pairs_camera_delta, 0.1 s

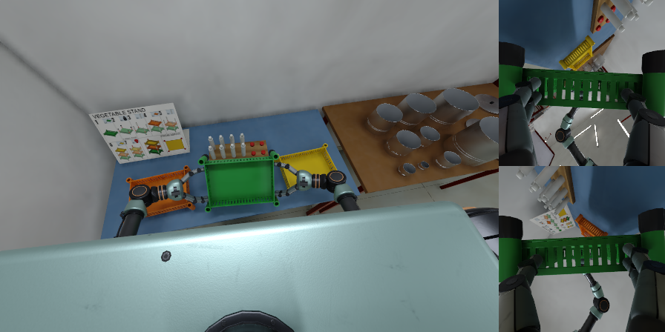R 123 59 744, -93 -2 37, 9 96 26, 121, tips 0 -69 146, 12 68 147, -12 71 146. L -200 83 731, 90 -15 42, -3 -97 -26, 121, tips 0 69 146, 12 -68 147, -12 -70 146. Base. Camera 899, 0 -45 -89

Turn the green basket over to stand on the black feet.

R: position x=-16 y=-2 z=+8 rotation rx=-10.4 ry=+4.6 rz=-1.5 grip=-15 thumb thumb_x=+0 thumb_y=+3 thumb_z=+1 index index_x=+0 index_y=+0 index_z=+0 middle middle_x=+0 middle_y=-9 middle_z=+3 | L: position x=+3 y=+3 z=+6 rotation rx=-11.1 ry=-4.2 rz=-1.5 grip=-15 thumb thumb_x=+0 thumb_y=-3 thumb_z=+1 index index_x=+0 index_y=+0 index_z=+0 middle middle_x=+0 middle_y=+6 middle_z=+2 | base forward=+0 left=+0 turn_left=+0.0
